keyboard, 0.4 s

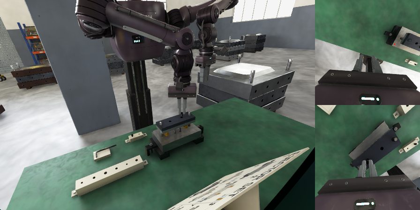R 85 315 550, 0 100 0, -98 0 18, 8. L 228 236 732, 0 100 0, -76 0 -65, 25. Base. Camera 481, -3 45 89, 100 7 0

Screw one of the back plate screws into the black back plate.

R> d1 f3 w1 x8
